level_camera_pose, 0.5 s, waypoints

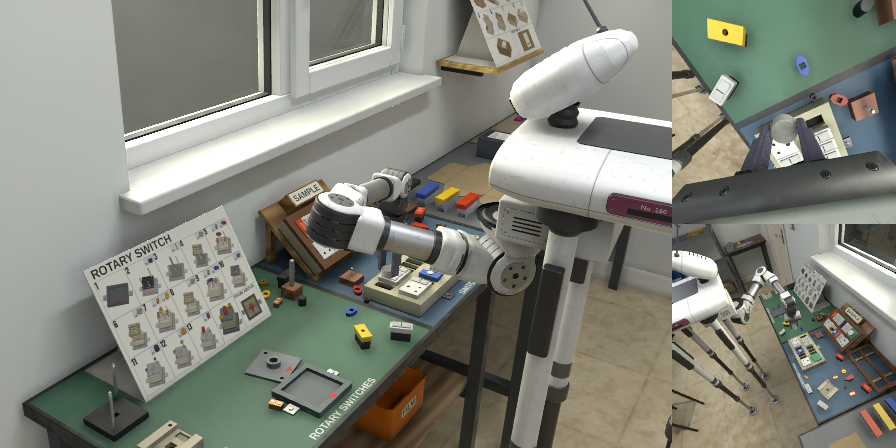R 152 844 1574, -1 100 -1, -69 0 73, 33. Base. Camera 971, 1 42 91, 100 -3 0
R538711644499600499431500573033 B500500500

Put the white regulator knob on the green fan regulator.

R559711688500600500433500574000
